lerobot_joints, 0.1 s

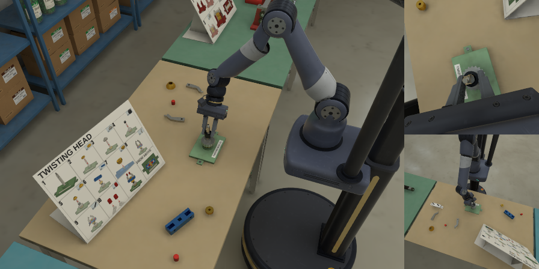R joints -2 44 97 41 46 62, 481 118 90, 0 47 -88, 100 -2 -1, 26. Torso joints 590. Base. Camera 152 1077 1152, 24 -64 -73, -94 -35 0
{"j1.pos": -1.7, "j2.pos": 44.1, "j3.pos": 96.9, "j4.pos": 41.0, "j5.pos": 45.8, "j6.pos": 62.1, "grip.pos": 24, "t1.pos": 590.1, "forward.pos": 0.0, "left.pos": 0.0, "turn_left.pos": 0.0}

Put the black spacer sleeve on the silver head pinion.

{"j1.pos": -1.6, "j2.pos": 45.8, "j3.pos": 96.9, "j4.pos": 42.1, "j5.pos": 44.5, "j6.pos": 60.4, "grip.pos": 0, "t1.pos": 590.2, "forward.pos": 0.0, "left.pos": 0.2, "turn_left.pos": 0.0}
